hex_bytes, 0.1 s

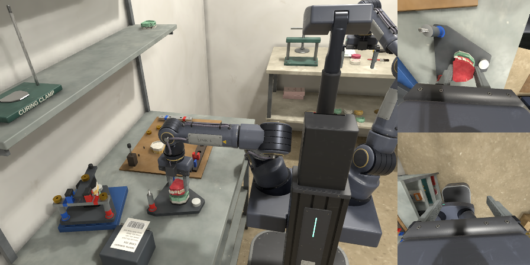R 633 487 1247, 0 100 0, 96 0 -27, 110. L -122 716 810, 0 100 0, 93 0 -38, 49. Base. Camera 799, -4 53 85, 100 7 0

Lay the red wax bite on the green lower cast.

8008008008008008000008007FF82380080080E981800800800
